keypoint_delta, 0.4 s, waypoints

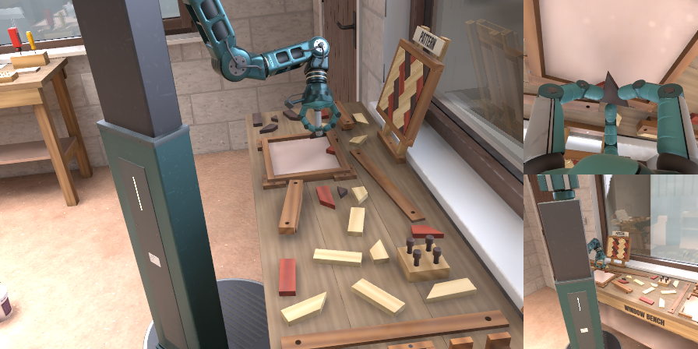R 118 603 1322, 3 100 2, 14 -3 99, 24, tips 0 -20 136, 18 10 136, -17 10 137. Base. Camera 1479, -5 48 88, 100 10 0

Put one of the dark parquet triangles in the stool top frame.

R528500408494498510492500480t500502499i497498499m502499499 B500500500
